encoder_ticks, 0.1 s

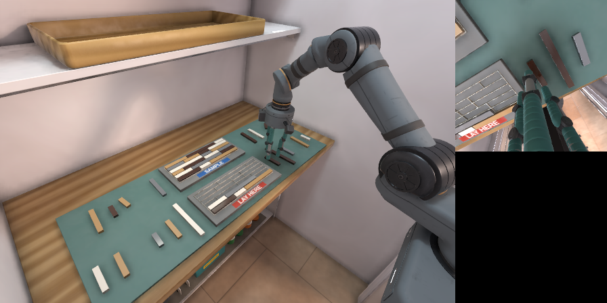R joints 14 6 48 85 -14 56 -46, 617 -177 65, -1 2 -100, 19 -98 -2, 38. Torso joints 750. Camera 256 472 612, 54 -58 -61, -71 -70 4
2206,2112,2597,3012,1891,2685,1525,38,750

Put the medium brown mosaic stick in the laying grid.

2207,2130,2613,2990,1880,2688,1599,38,750
